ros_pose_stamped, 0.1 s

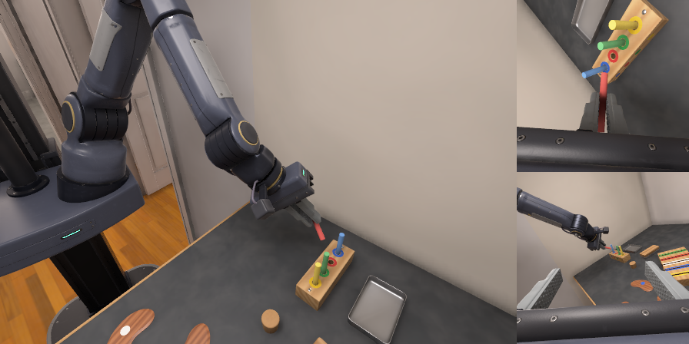R 404 -47 262, 30 95 -7, 90 -31 -30, 110. L 523 466 115, 37 52 -77, -58 -51 -63, 9. Camera 764 167 483, -67 48 -56, 60 80 -3
right_pose: {position: {x: 0.4045, y: -0.0468, z: 0.2619}, orientation: {x: -0.649, y: -0.338, z: -0.483, w: 0.481}}
right_gripper: {position: 0.1100}
left_pose: {position: {x: 0.5229, y: 0.4656, z: 0.1146}, orientation: {x: -0.867, y: 0.365, z: -0.076, w: 0.331}}
left_gripper: {position: 0.0092}

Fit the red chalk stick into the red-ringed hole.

right_pose: {position: {x: 0.4044, y: -0.0469, z: 0.2619}, orientation: {x: -0.649, y: -0.338, z: -0.483, w: 0.481}}
left_pose: {position: {x: 0.5299, y: 0.4655, z: 0.1171}, orientation: {x: -0.781, y: 0.516, z: -0.052, w: 0.348}}
left_gripper: {position: 0.0063}
